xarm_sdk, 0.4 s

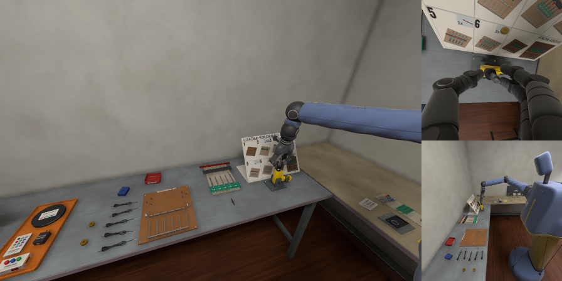R 769 -638 981, 26 -19 -95, 7 -97 21, 32, tips 0 -28 177, 15 27 178, -15 27 178. Base. Head -16 27. Camera 143 -34 1523, 86 -24 -46, -27 -96 0
arm.set_servo_cartesian([769.2, -638.3, 980.6, 167.2, -14.0, 7.0])
arm.set_gripper_position(181)
arm.move_thumb(0.0, -28.2, 177.0)
arm.move_index(15.2, 26.8, 178.3)
arm.move_middle(-15.2, 26.8, 178.5)
base.move(0.0, 0.0, 0.0)
head.move(-15.8, 26.9)

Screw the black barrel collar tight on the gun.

arm.set_servo_cartesian([768.2, -640.2, 966.2, 177.4, -2.0, 3.4])
arm.set_gripper_position(182)
arm.move_thumb(0.0, -28.3, 177.0)
arm.move_index(15.2, 26.9, 178.2)
arm.move_middle(-15.2, 26.9, 178.4)
base.move(-0.1, 0.0, 0.0)
